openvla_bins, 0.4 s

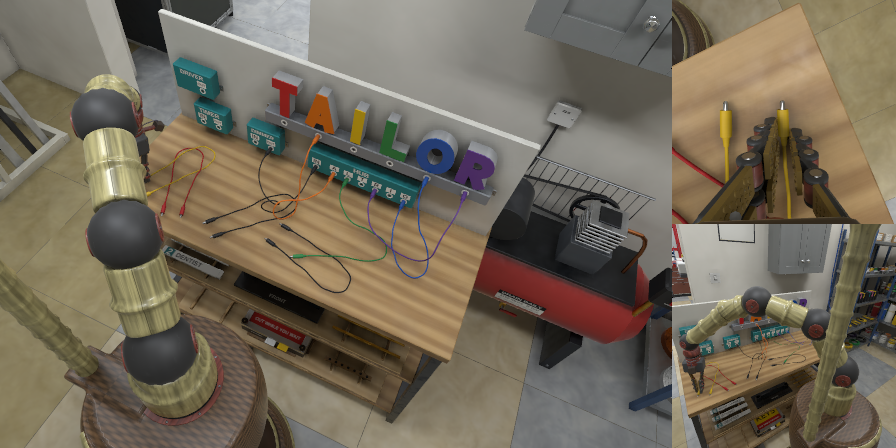R -591 -142 1434, -17 63 76, -68 -63 37, 11. Base. Camera 1164, 9 -57 -82

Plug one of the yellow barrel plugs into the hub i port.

130 118 114 129 130 131 0 128 128 128
